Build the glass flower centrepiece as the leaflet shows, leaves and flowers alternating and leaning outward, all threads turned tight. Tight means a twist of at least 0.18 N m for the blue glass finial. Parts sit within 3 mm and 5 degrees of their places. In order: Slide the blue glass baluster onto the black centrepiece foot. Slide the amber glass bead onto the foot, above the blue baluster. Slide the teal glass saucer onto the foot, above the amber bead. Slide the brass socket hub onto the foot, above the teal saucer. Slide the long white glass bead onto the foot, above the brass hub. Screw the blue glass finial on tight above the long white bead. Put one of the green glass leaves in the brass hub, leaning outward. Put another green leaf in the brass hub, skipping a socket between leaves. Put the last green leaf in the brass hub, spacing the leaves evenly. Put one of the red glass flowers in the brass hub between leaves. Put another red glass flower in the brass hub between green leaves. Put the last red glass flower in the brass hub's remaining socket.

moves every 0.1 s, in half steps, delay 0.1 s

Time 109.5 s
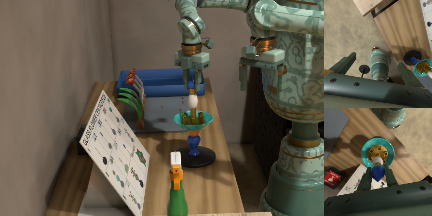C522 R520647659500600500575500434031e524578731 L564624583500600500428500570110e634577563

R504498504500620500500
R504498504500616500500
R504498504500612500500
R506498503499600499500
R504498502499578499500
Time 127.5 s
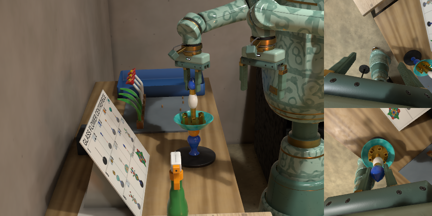C522 R521648659501600500424501566030e525607730 L565624583500600500428500570110e634578563

R499498501500618500500
R499498501500620500500
R497498503500622500500
R497498503500622500500
R497498503500620500500
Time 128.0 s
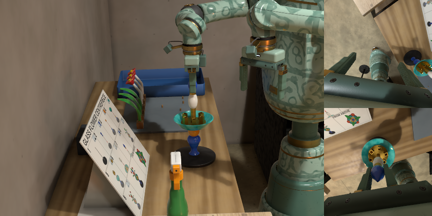C522 R521648659500600499522501598030e523598732 L565624583500600500428500570110e634577563

R498498504500620500500
R498498504500622500500
R498498504500622500500e500470500
R500498506500620500500
R500498506500620500500
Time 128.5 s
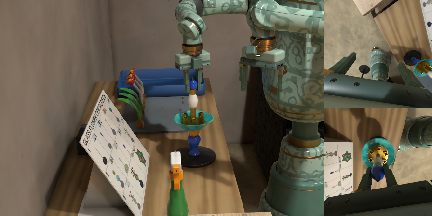C522 R521648659500600499597500526030e523589732 L565624583500600500428500570110e634577563

R500498506501620499500
R500498506501620499500
R503498506500620500500
R503498506500620500500
R503498506500620500500
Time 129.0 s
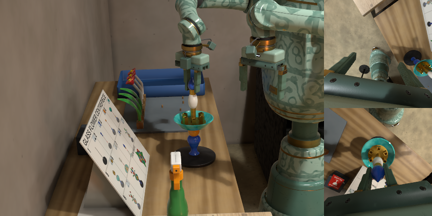C522 R520648659499600500568500426030e524580731 L564624583500600500428500570110e634577563

R504498504500620500500
R504498504500620500500
R503498503499616499500
R501498501500604500500
R500498503500584500490
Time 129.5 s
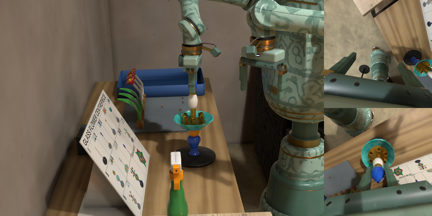C522 R521648659500600500471500404032e527571728 L565624583500600500428500570110e634577563

R500498503500556500490
R500498503500526500490
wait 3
R500498503500504500500
hold
hold
R500498503500504500516
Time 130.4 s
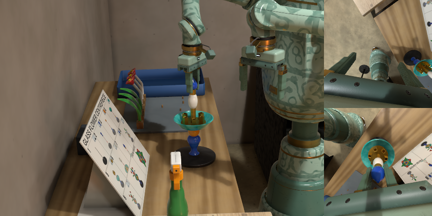C522 R521648659500600501443500418030e528567726 L565624583500600500428500570110e634577563

hold
hold
hold
hold
hold
hold
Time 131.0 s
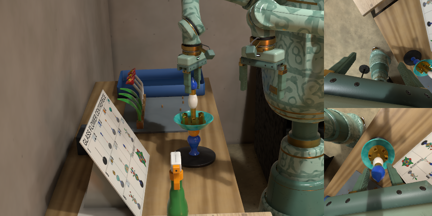C522 R520648659500600501441501419046e528567726 L565624583500600500428500570110e634577563

R501480501
R500460503500500500503
R490452512500496500500
R477460528500492500500
R456486553500486500500
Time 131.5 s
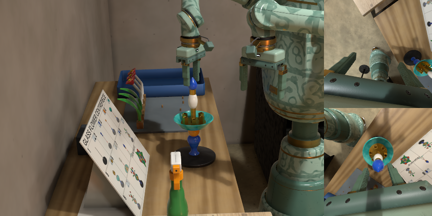C522 R519640661500600500443500418049e529563728 L565624583500600500428500570110e634577563

R439516572499480499500
R427532583499478499500
R423536587500478500500
R426536587500476500500
R426536587500476500500e488534561
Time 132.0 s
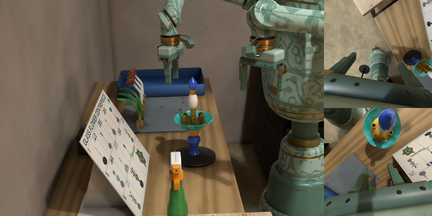C522 R501646681501600500459500409049e523569745 L565624583500600500428500570110e634577563

R426534587500478500500
R424534589500476500500
R426534587500476500500
R424536589501476501500
R424536586501476501500
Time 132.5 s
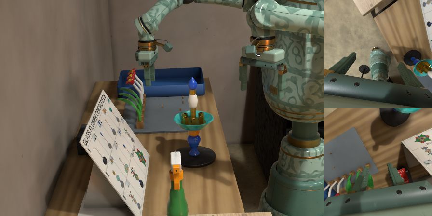C522 R481655704502600499480500402049e521580760 L565624583500600500428500570110e634578563

R424536586501476499500
R430532580500478500500
R440532571500482500500
R462532544501488501500
R483532517
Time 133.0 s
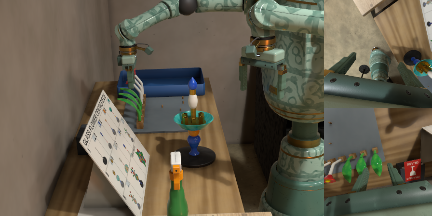C522 R463665725503600500499500400049e520591763 L565624583500600500428500570110e634578563

R494518503500498503500
R499504499
hold
hold
hold
hold
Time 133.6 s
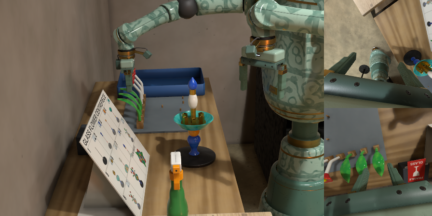C522 R461668726502600500501500400049e520595762 L565624583500600500428500570110e634578563

hold
R501500499
hold
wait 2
R496510501
R491526503
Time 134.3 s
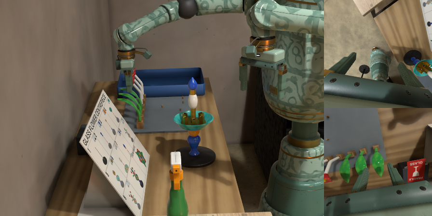C522 R461668725502600500501500400049e520595761 L565624583500600500428500570110e634578563

R494550503
R499566501503500500500
R501568501
R503556500
R503532500
